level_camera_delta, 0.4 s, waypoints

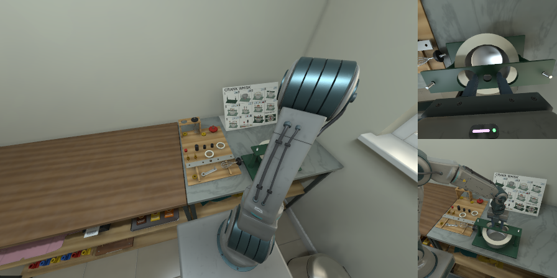R 361 531 472, 1 100 0, 98 -1 22, 41. Base. Head -14 46. Camera 696, 0 72 70, 100 0 0

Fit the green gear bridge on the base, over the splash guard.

R500509499500500500492 B500500500
